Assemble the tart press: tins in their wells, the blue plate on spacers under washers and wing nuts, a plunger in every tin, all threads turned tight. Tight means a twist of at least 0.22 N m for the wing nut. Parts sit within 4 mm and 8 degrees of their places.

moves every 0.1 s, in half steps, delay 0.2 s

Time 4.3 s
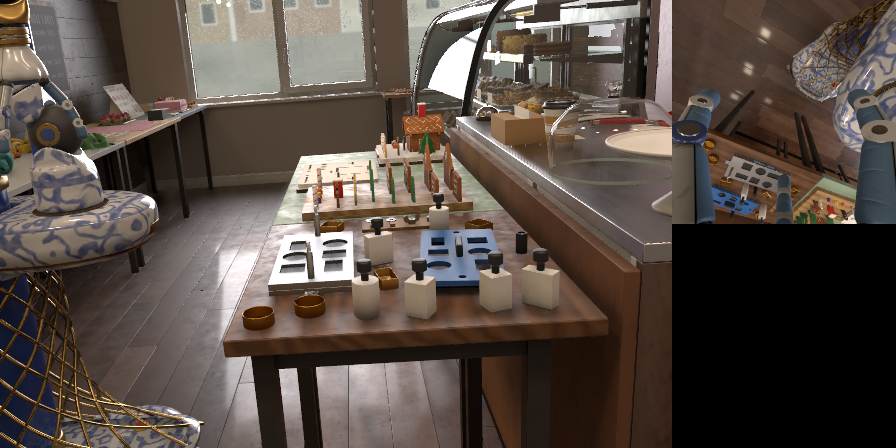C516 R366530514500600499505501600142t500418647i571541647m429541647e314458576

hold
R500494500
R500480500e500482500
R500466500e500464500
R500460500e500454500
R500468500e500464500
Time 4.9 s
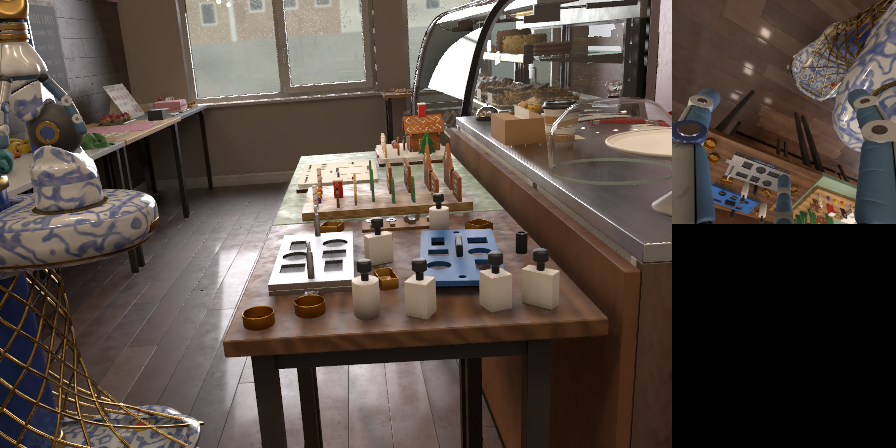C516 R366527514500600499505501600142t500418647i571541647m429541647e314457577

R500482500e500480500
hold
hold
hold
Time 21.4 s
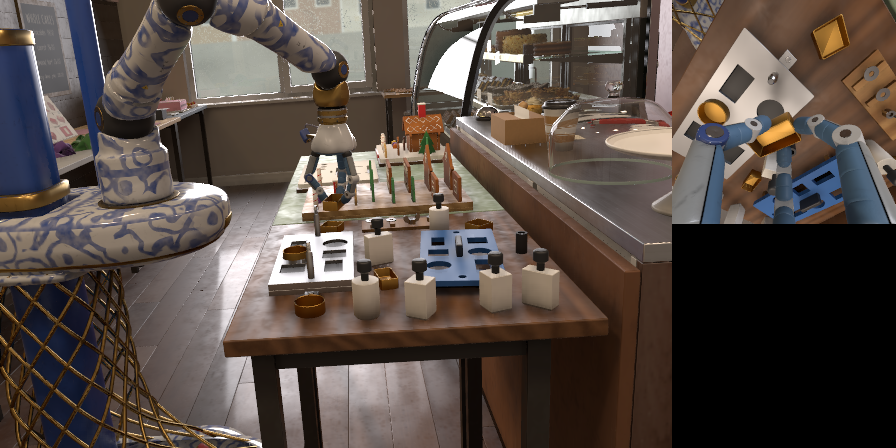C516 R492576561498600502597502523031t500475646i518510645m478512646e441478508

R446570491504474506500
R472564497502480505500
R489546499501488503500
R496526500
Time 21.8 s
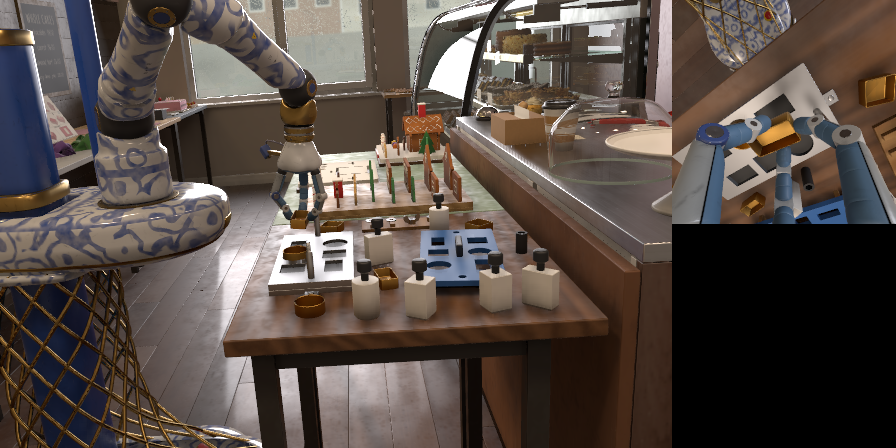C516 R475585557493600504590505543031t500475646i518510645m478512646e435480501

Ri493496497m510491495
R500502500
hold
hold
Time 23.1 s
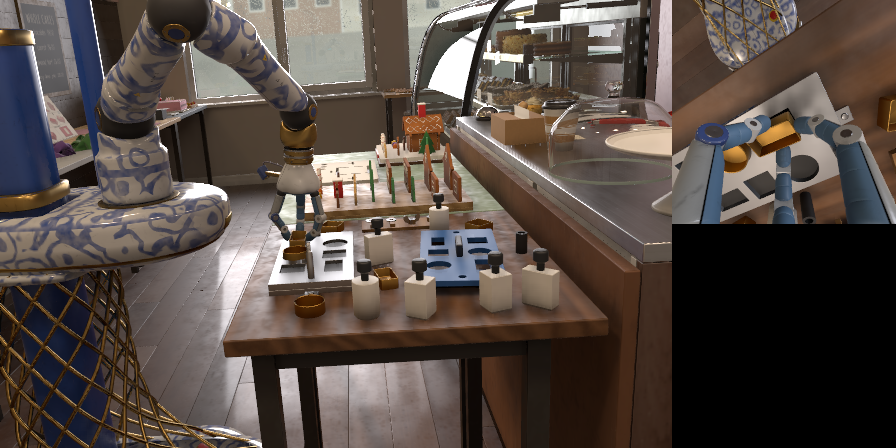C516 R474594558492600504588505548032t500475646i518511646m478512646e440485501

R496510503491502487500t500509497i496498499m507492496
R495508502493500487500t500510496i495497498m508491495
R497504501496500491500t500511496i493497497m509490495
Rt500508497i498499499m506492497
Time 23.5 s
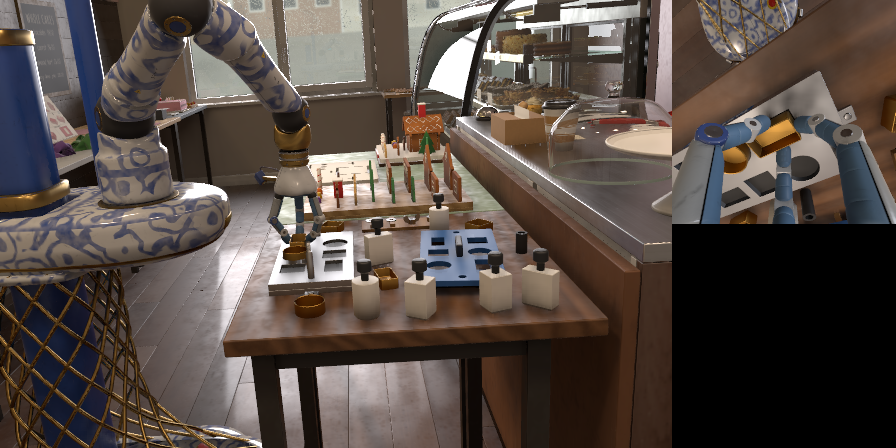C516 R474596558499600500588501547032t500475646i519510646m479512646e441483503

R500500500t500507498
hold
Rt500506498i498499500m505494498
R500502500t500502499i499500500m502498499
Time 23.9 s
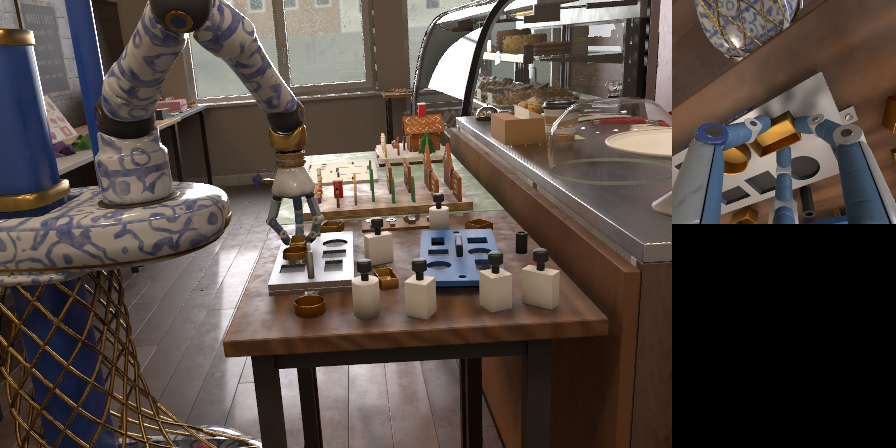C516 R474596558502600499588499547032t500475646i519510646m478512646e441481505

R500504500t500499500i501500500m499500500
Ri501500500m499500500
Rt500498500i502501500m498500500
R500498500t500497500i503502500m498501500
R500492500t500493500i508505500m495503500
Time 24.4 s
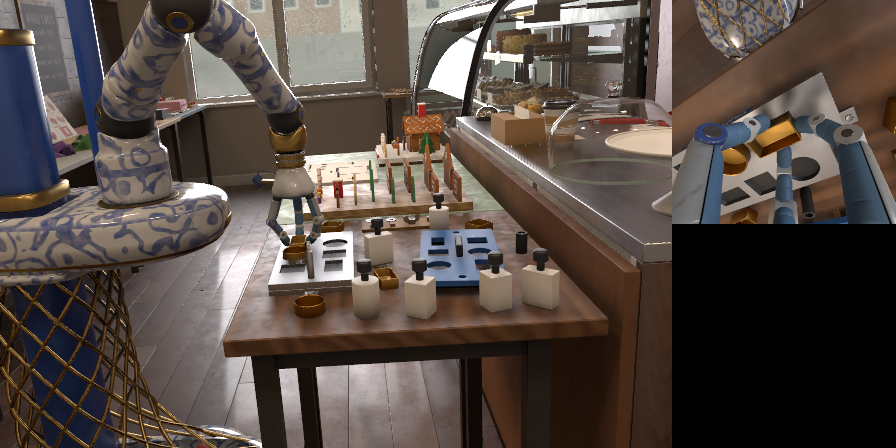C516 R474596558502600499588499547034t500474646i519511646m477513646e441482505

R500476500t500488500i513508500m490506500
R502456505500496500500t500489501i513508501m490506501
R511446523500484500500
R522446545500470500500m496502500
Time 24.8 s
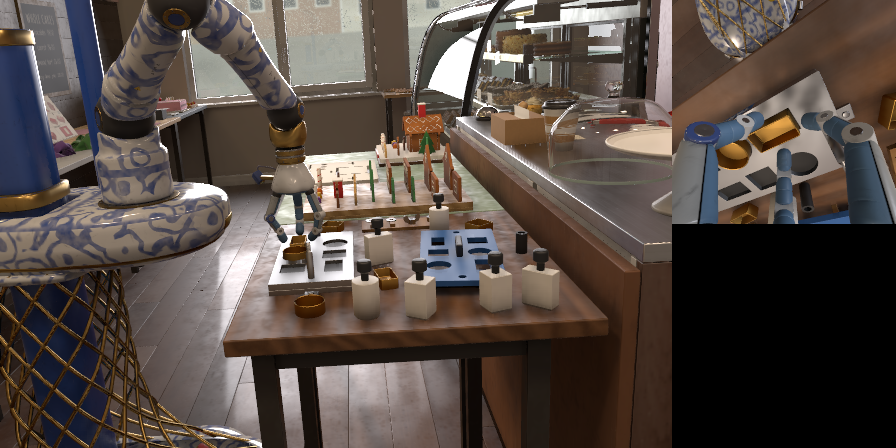C516 R474593558502600499588499547053t500464646i529516646m470517646e440480505

R532456561500464500500
R534468569499462502500t500499500
R534482574499462502500
R535494576500462500500
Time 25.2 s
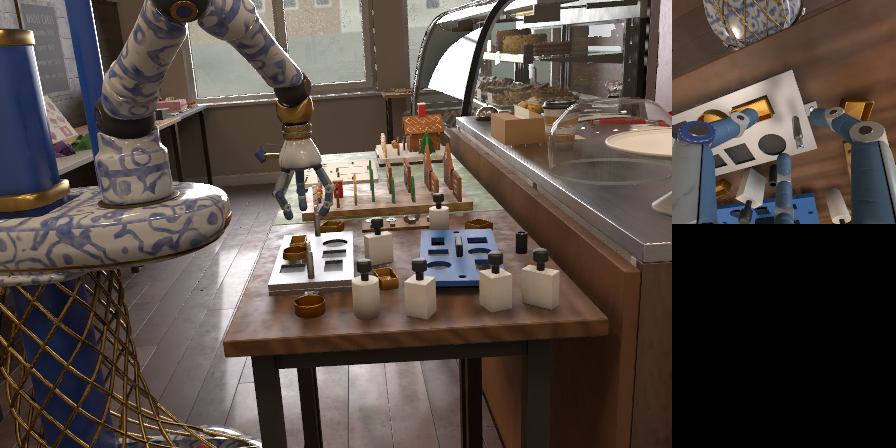C516 R479583568502600499576499564065t500460647i535520647m465520646e441477508

R535508576500464500500
R534522574500464500500
R529540562502464501500
R523550548503466499500
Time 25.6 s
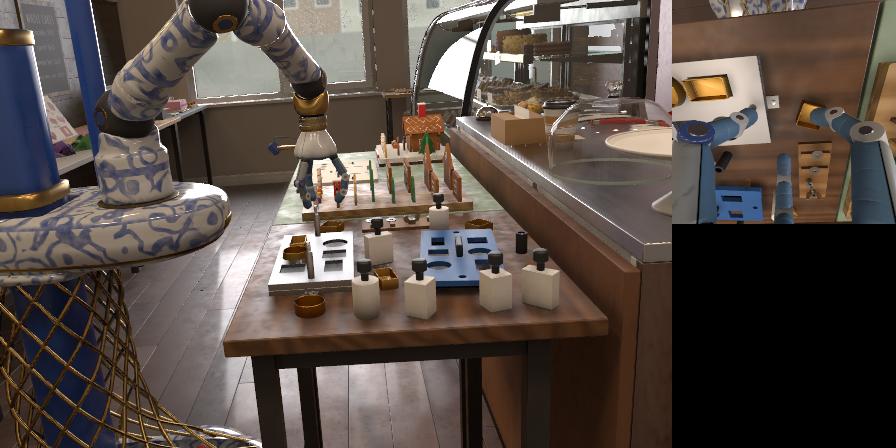C516 R486582584501600498556501583066t500459647i535520647m465520646e453482517

R515548528501474498500
R506540514501484498500
R501522503
hold
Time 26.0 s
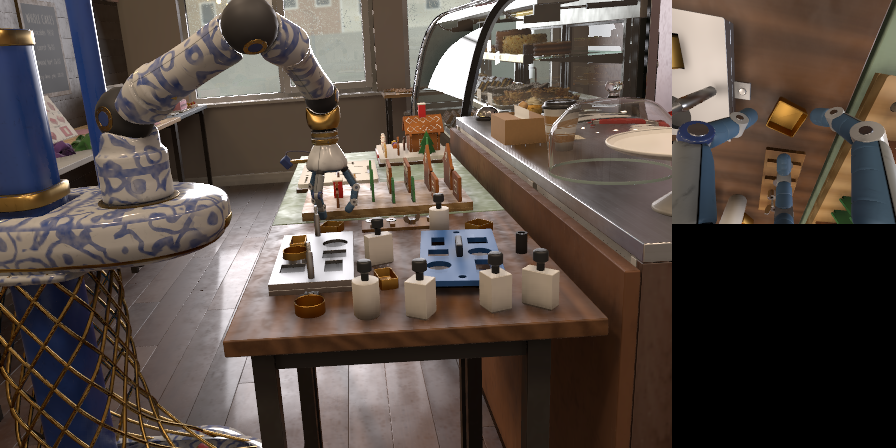C516 R490592592501600498537501593066t500459647i535520647m465520646e463491525

hold
R500500500
R500502500t500503500i497499500m502499500
R499510502t500505500i495497500m504498500
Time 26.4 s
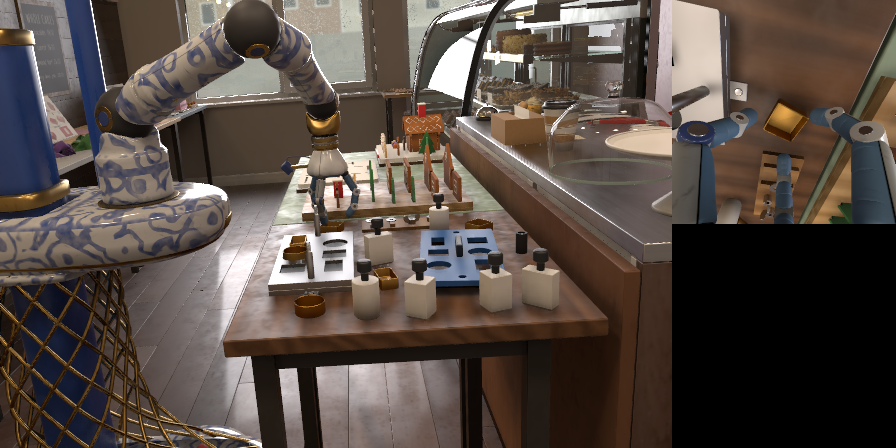C516 R490594592501600499536501593066t500459647i535520647m465520646e464493526

R499518502500498500500t500506500
R502522501t500506500i495497500m504498500
R502522501t500506500i495497500m504498500
R500516500t500506500i495497500m504498500
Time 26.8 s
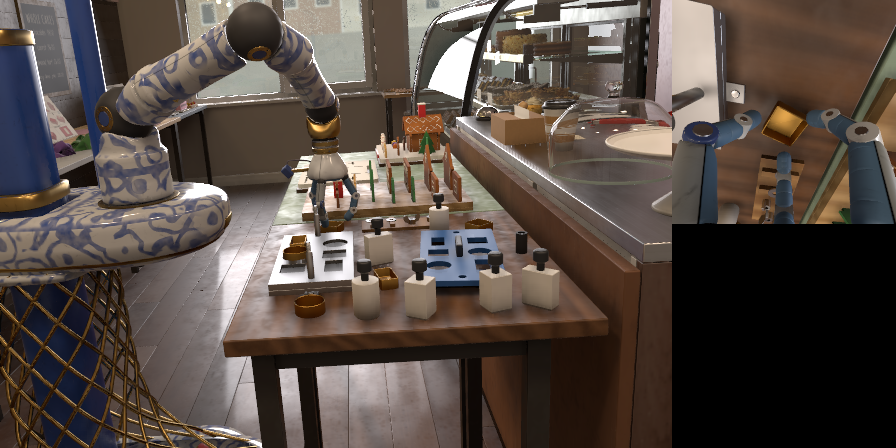C516 R490597593501600499535501594056t500464647i531518647m468519646e465494526

R500508500t500506500i495497500m504498500e504512497
Rt500506500i499500500m499500500
Rt500503500
Rt500504499i493497498m506497499
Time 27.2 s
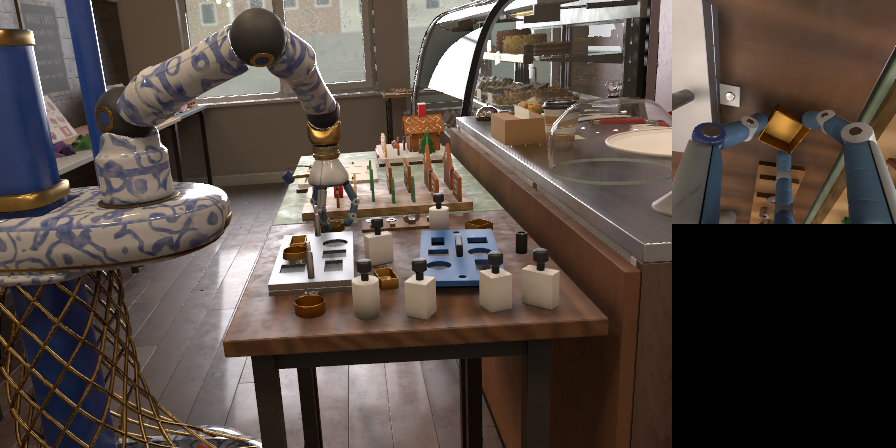C516 R491599593501600499535501594047t500471647i528515647m470517647e466497526

Rt500506497i488493495m513493496
Rt500508496i485491494m516492495
Ri486493495
Rt500508497
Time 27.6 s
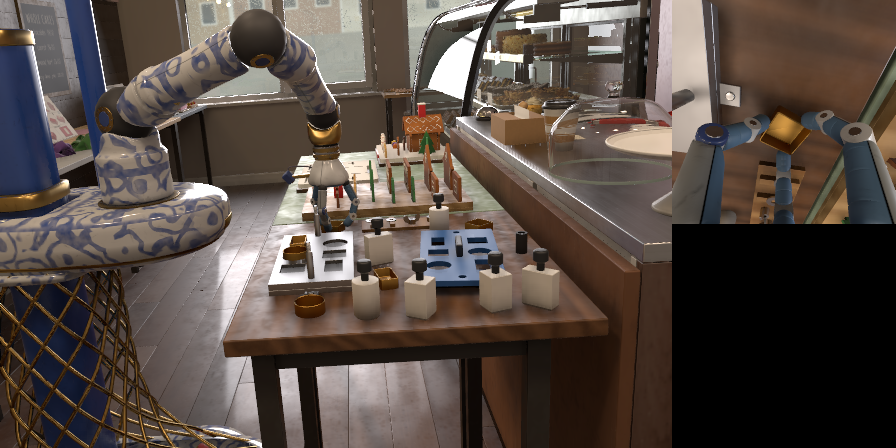C516 R491599593501600499535501594044t500474646i526514646m471516646e466497526

Ri485495495m514495496
R500496500
R498478499
R498456495
R497430485502496501500
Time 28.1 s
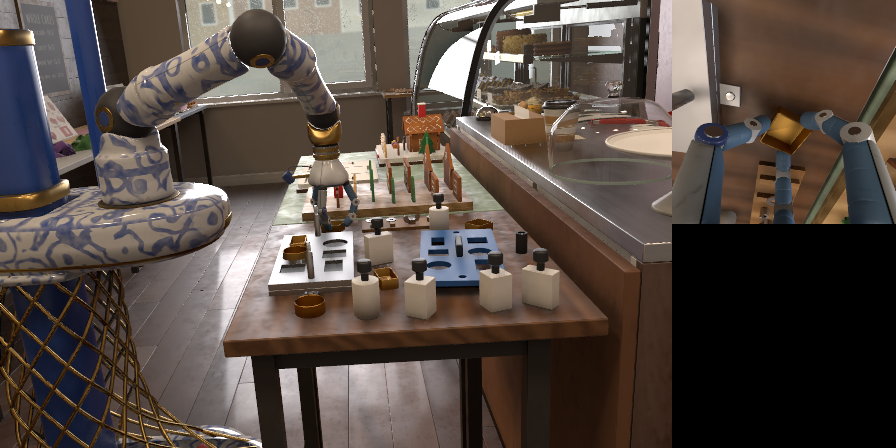C516 R491599593501600499535501594042t500475646i526514646m471515646e466497526

R493414470504490502500
R489414447504488502500t500506498i485496495m515495495
R485428427502488501500
R479448413503488504500
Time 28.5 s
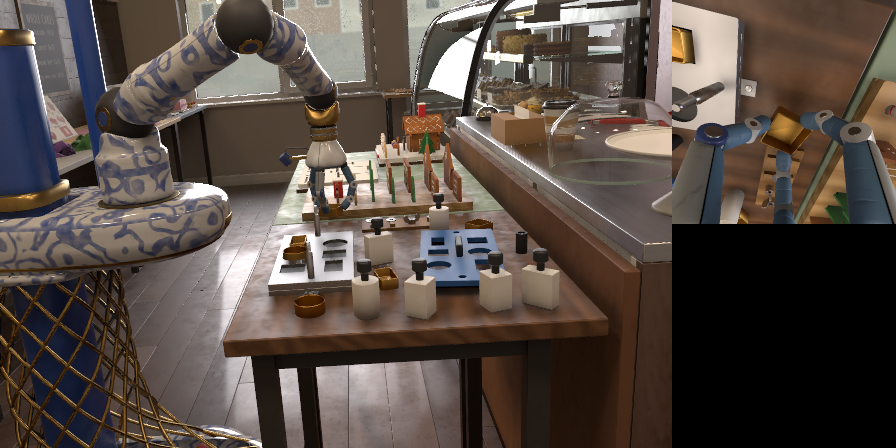C516 R490586590501600500532499595042t500475646i526514646m471516646e460490521

R476464402503488504500
R477482396503488504500
R477494396503486504500i485496495m515496495e424512425
R477504396503486504500e424522430
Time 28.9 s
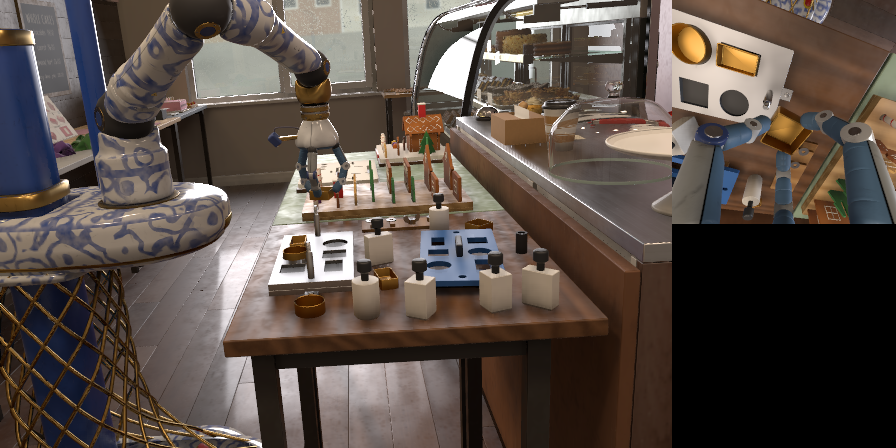C516 R486575575500600502525498597042t500475646i526514646m471516646e445484506

R477512396502488501500e424522439
R476522398502488501500e426524447
R475528400501488503500e430528453
R476534402503488504500
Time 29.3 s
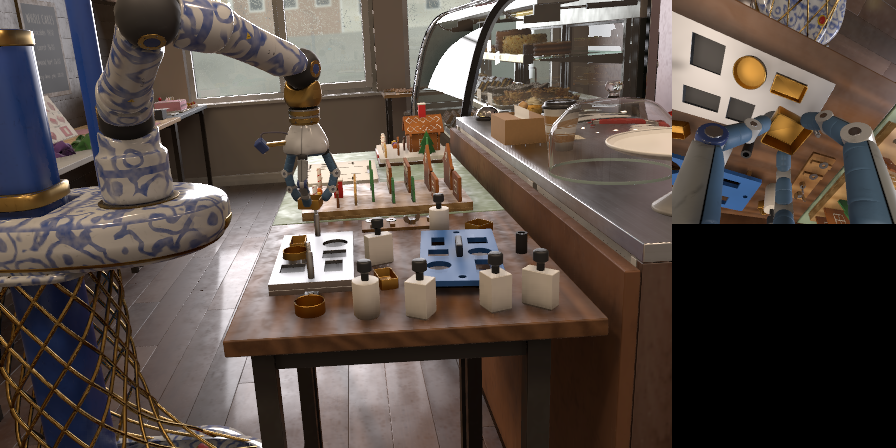C516 R480575551498600505515495599042t500475646i526514646m471516646e428487492

R480538407503488504500
R482544417502490501500t500504498i485497495m515497495
R485548432500492500500
R489544456500494500500e484512492
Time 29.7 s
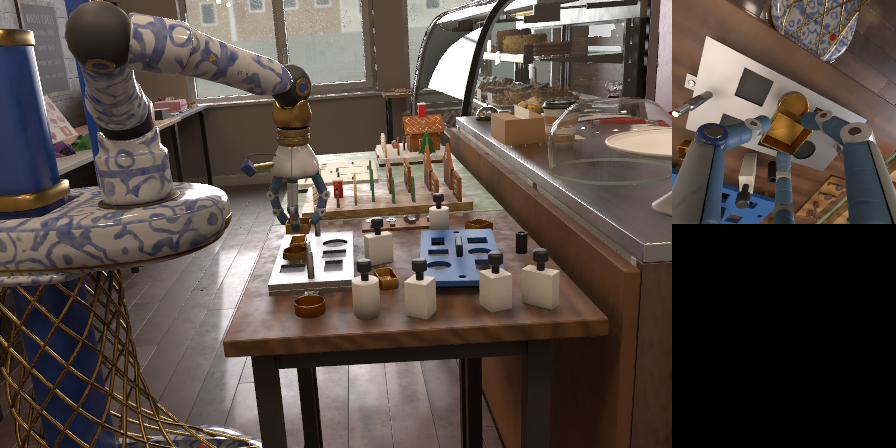C516 R475582530495600507506493600042t500475646i526514646m471516646e414494483

R495534475t500504499e501492503
R498520490i484497495e506488505
hold
hold
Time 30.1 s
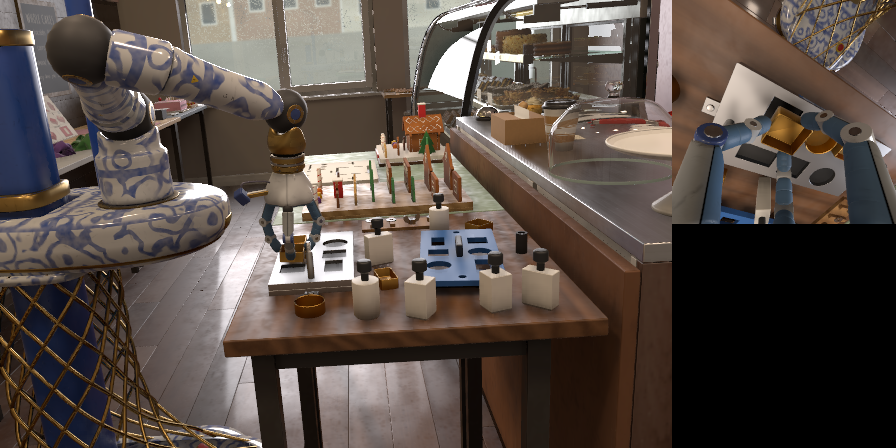C516 R472591520494600508501492600042t500475645i526514646m472516646e409497480

Rm516496495
R500500500t500503499
Ri484497495
hold
R498504499502500501500m516497495
R497510496
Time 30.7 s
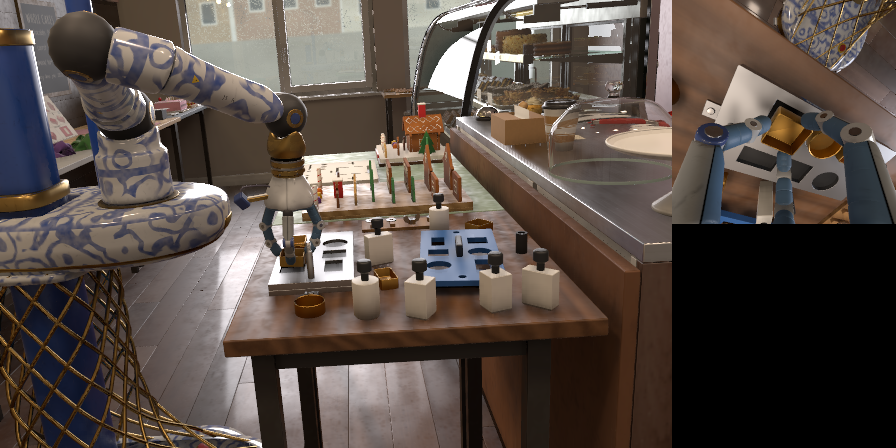C516 R472592520494600507502493600042t500475645i526515646m471516646e410496480

R499510497
R500508500
R503506499
R505504496
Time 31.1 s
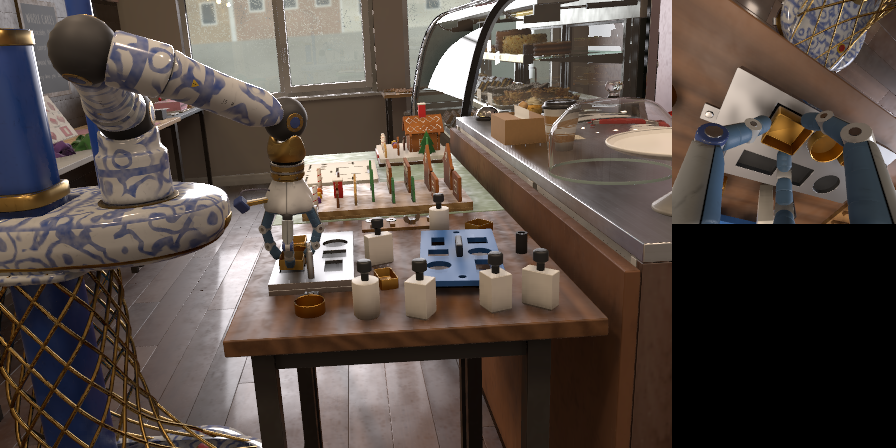C516 R472593519494599508502492600042t500475645i526515646m471517646e410498480

R502506496496500495500
R499508502493500492500m516496495
R498508504489500490500m515496495
R495506504491500491500i483497495m516496495
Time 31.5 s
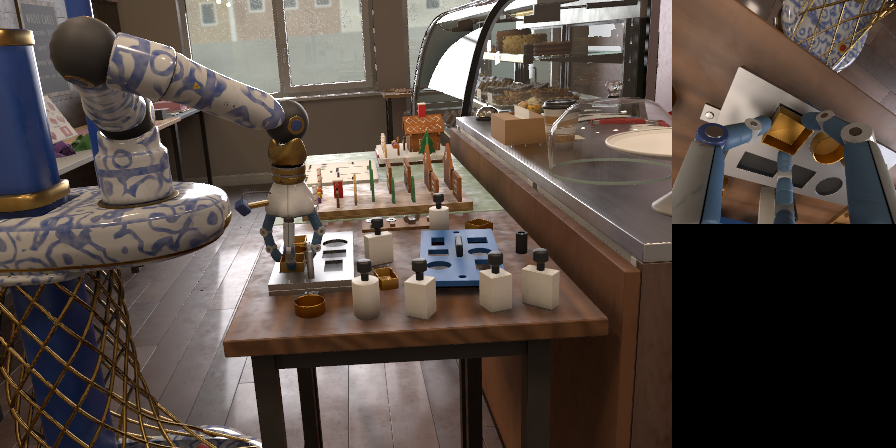C516 R472595519495600507502493600043t500476645i527515646m472517646e410498480

R498504504494500495500m515496495
hold
R500500500
hold
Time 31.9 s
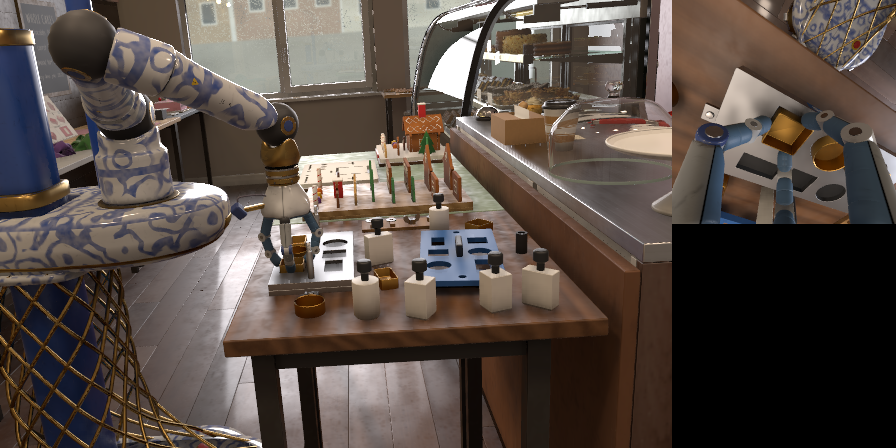C516 R472596519501600501501499600043t500476645i527515646m472517646e410496481

Rt500502500i488497497m512497497
R500502500t500501500i496499499m504499499
R500504500t500499500i501500500m499500500
Ri501501500m499501500
Rt500498500i501501500m499501500
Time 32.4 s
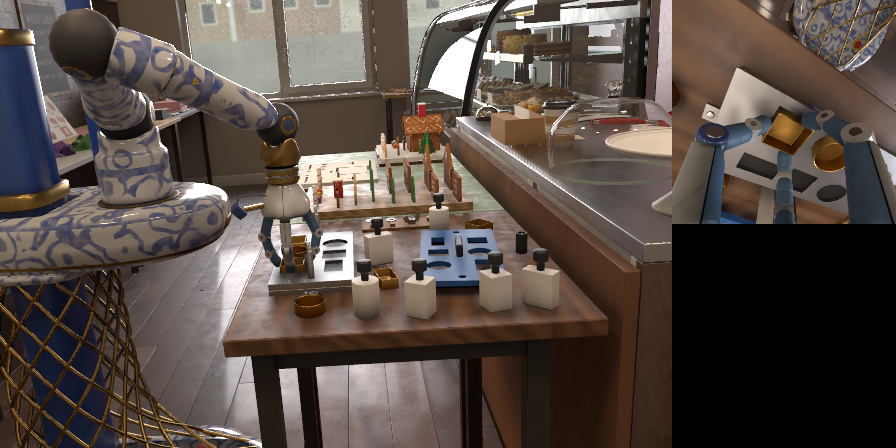C516 R472596519501600501501499600043t500475646i527515647m472517646e410496481

R500498500t500497500i502502500m499502500
R500492500t500492500i505504500m495503500
R500476500t500487500i509506500m491505500
R499456497t500489501i506504500m493503500
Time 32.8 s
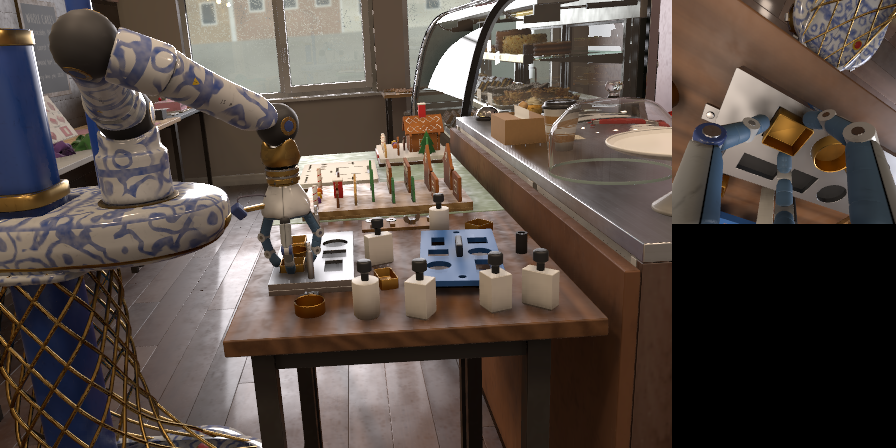C516 R472596519500600501501499600049t500473646i529516646m469519646e410496481

R502432487i503502500m497501500
R507420472m501499500
R514430446500502500500t500499500m503498500
R521450423t500499500
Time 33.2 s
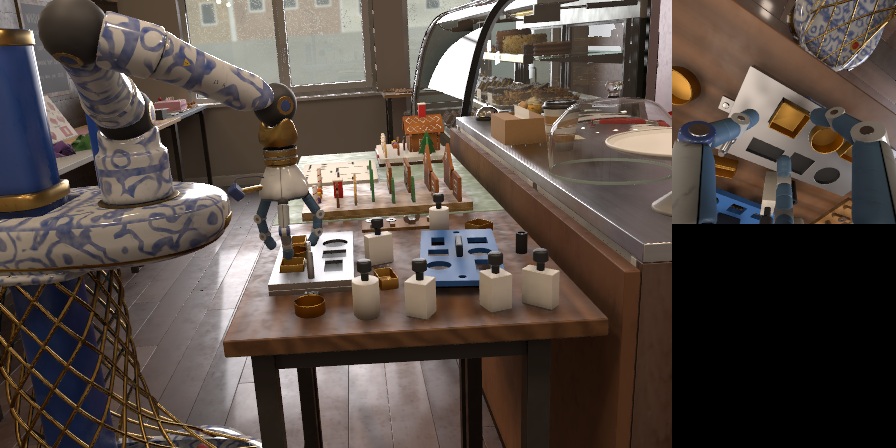C516 R472585517501600501501499600067t500461647i535520646m462522646e407491482

R527482408498502499500
R527508404497502501500e497530485
R526532405
R523548411
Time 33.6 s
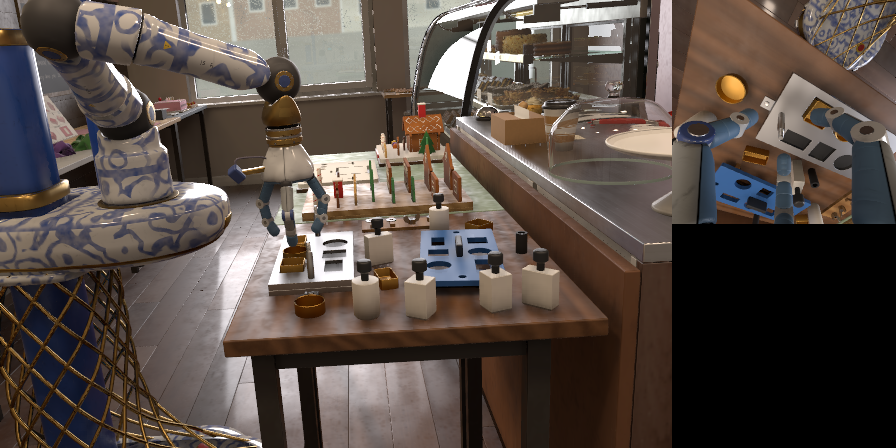C516 R476577501501600500503499600065t500460647i535520646m465520646e401488483

R519556427498502499500
R515558445
R508552466e518518496
R505540482e519498503
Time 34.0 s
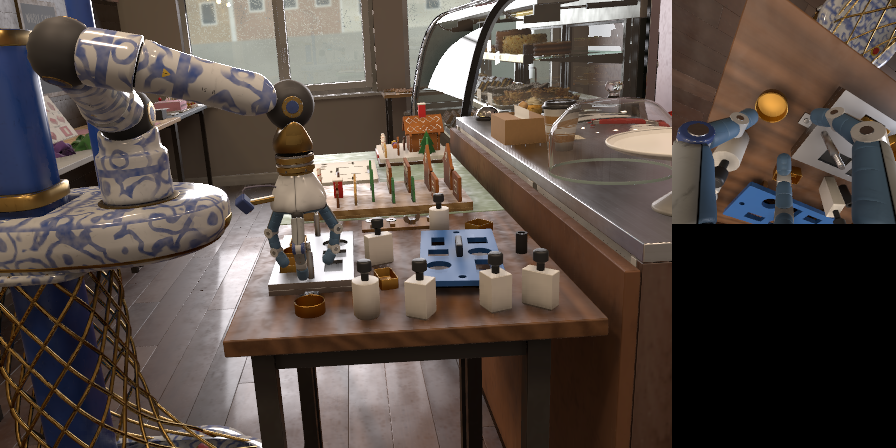C516 R480587485500600501504499600065t500460647i535520646m465520646e403498479

R501522494
hold
R502500501498500499500
hold
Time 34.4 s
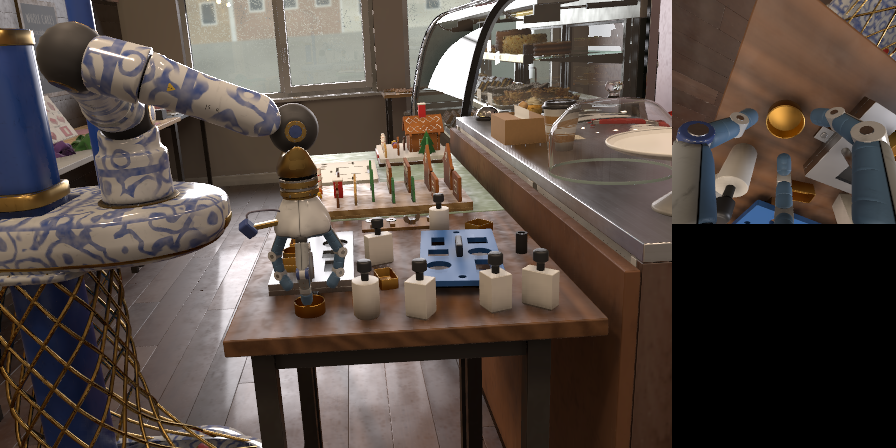C516 R481594481500600500504500600065t500460647i535520646m465520646e406500478

R499502502t500503500i498499500m502499500
R497512501499502502500t500505500i496498500m504498500
R496520503t500505500
R499524502t500505500i496498500m504498500
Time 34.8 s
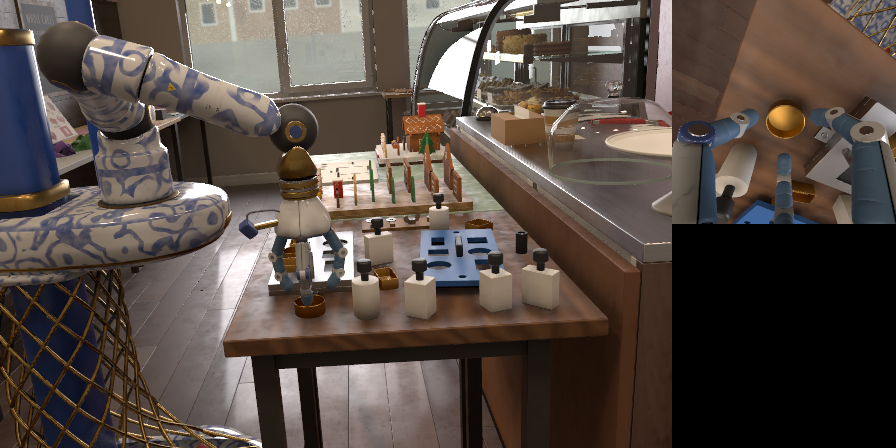C516 R481594481500600499504501600063t500461647i535520646m466520646e406500479

R499522502t500505500i496497500m504498500
R500516500t500505500i496497500m504498500
R500510500498500499500t500505500i496498500m504498500
Rt500505500i496498500m504498500
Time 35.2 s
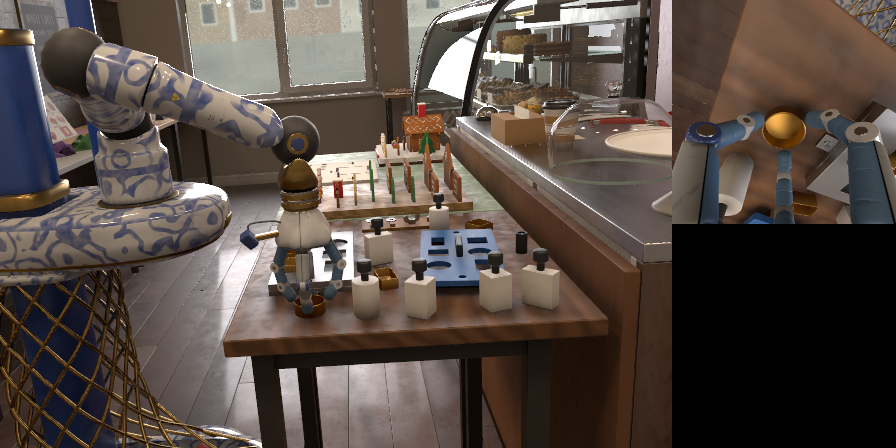C516 R481599481500600499505501600051t500468647i530517646m471517646e407502478

Rt500501500i499500500m500499500
Rt500504498i495497498m505497498
Rt500507497i490494496m510494496
Rt500510496i487492495m513493495
Ri488493496m512493496
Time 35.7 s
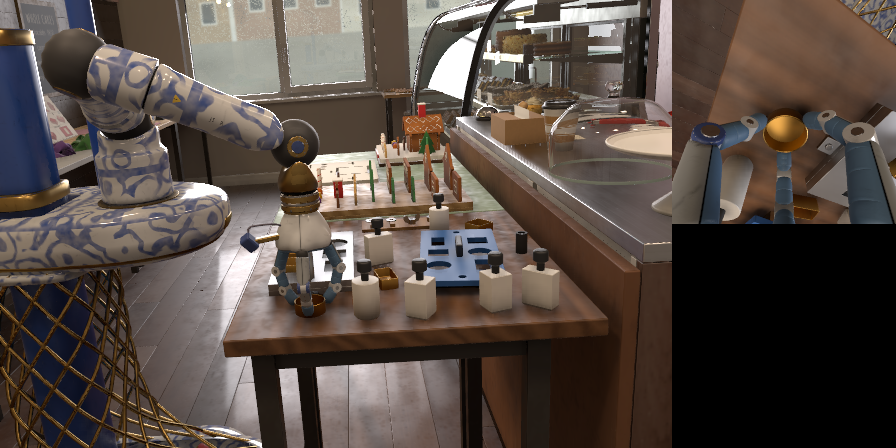C516 R481600481500600498505502600046t500471646i528516646m473516646e408502478

R500496500t500509497
R500476500
R500454504
R502428514
R505412530501500503500
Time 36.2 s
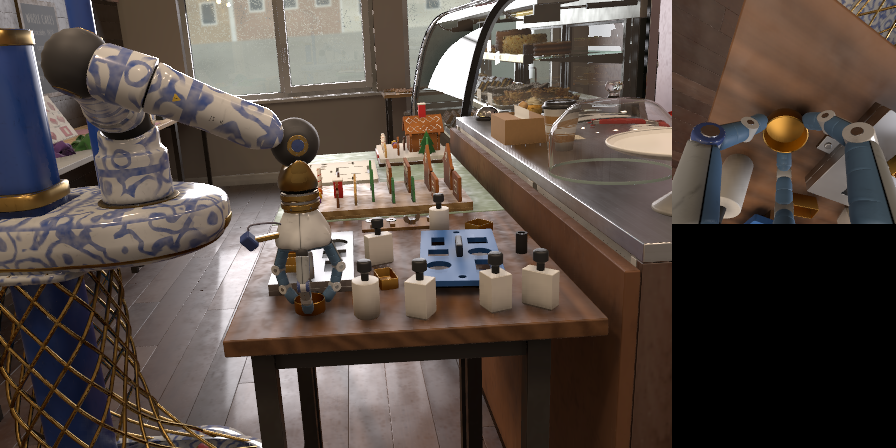C516 R481598481500600498505502600044t500472646i527515646m473515646e407501478

R508410551
R509422570502500505500
R513440585
R515458598503498504500
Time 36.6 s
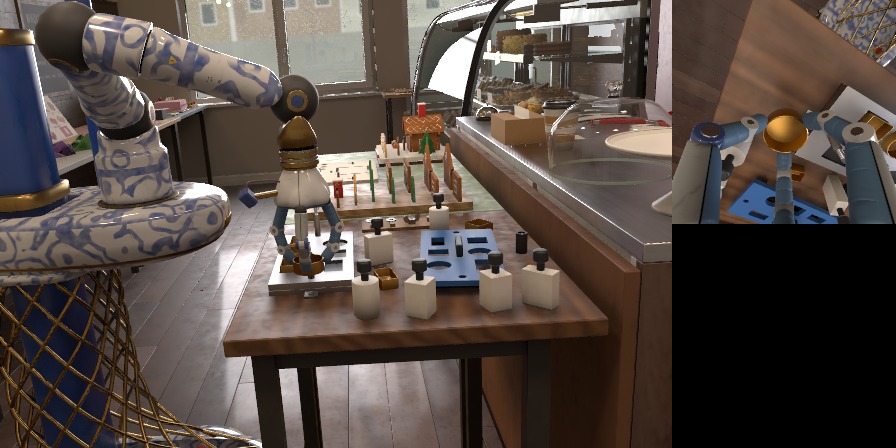C516 R482581487499600498505502600044t500472646i527515646m473515646e406491482

R516476605503498504500
R515488607503500504500
R515500607503500504500
R515510607503500504500
